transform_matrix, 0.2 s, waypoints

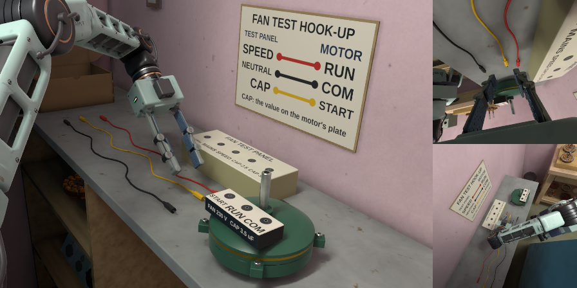R 546 -94 74, -43 -55 -71, 78 -62 1, 44. Base. Camera -208 -305 429, 91 18 -38, 21 -98 5
matrix: 0.446 0.784 -0.432 0.546 0.553 -0.621 -0.555 -0.094 -0.703 0.008 -0.711 0.074; gripper: 0.044
base: 0.000 0.000 0.000

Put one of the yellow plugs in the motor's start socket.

matrix: 0.430 0.793 -0.431 0.549 0.558 -0.609 -0.564 -0.094 -0.710 0.002 -0.705 0.072
